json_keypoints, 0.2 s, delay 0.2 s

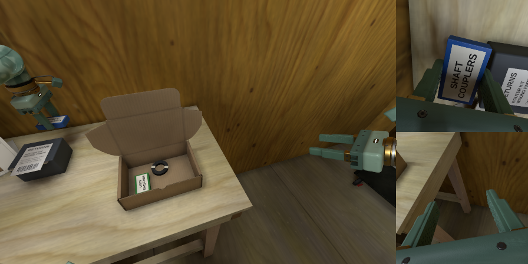R 547 -225 149, 45 74 -50, 85 -52 0, 66. L 443 658 119, 3 1 -100, -88 -48 -4, 49. Base. Head 16 42. Camera 155 23 479, 71 20 -68, 28 -96 0
{"right": {"points": [492.8, -313.6, 209.0, 510.4, -202.5, 149.2, 583.4, -247.1, 149.0]}, "left": {"points": [439.2, 656.1, 238.7, 412.9, 640.9, 117.6, 473.6, 674.2, 120.0]}, "base": [0.0, 0.0, 0.000], "head": [0.280, 0.741]}

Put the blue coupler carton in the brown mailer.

{"right": {"points": [492.4, -313.6, 209.2, 510.1, -202.6, 149.4, 583.1, -247.2, 149.2]}, "left": {"points": [377.4, 587.2, 240.9, 350.4, 571.1, 120.3, 408.3, 604.2, 121.4]}, "base": [0.1, 0.1, 0.000]}
